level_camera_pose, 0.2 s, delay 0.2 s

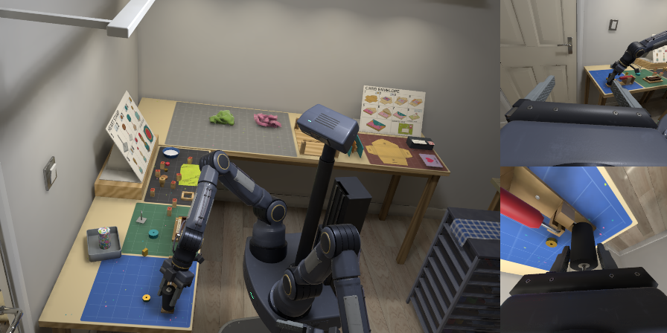R -135 1223 1067, -28 90 -32, 76 0 -65, 52. L 198 1028 781, -97 7 25, 25 4 97, 110. Base. Camera 1285, 6 53 85, 99 -12 0
R466806517472590468576500435052 L549757445403507525525504597110 B500500500

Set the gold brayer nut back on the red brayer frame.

R467804517472590467576500435066
